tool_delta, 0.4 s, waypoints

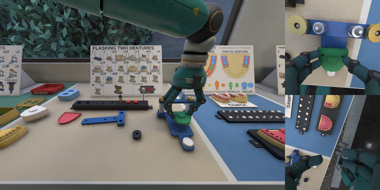R 360 28 134, 1 100 0, 36 0 -93, 34, tips 0 -27 130, 12 25 130, -12 25 131. L 129 196 253, 0 100 -1, 100 0 4, 45, tips 0 30 145, 12 -34 146, -12 -31 146. Base. Head 0 28. Camera 1069, 0 47 88, 100 0 0

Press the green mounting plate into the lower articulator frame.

R500500500500500500501t500500500i500500500m500500500 L500500515500501501485t500491498i500508499m500508499 B500500500
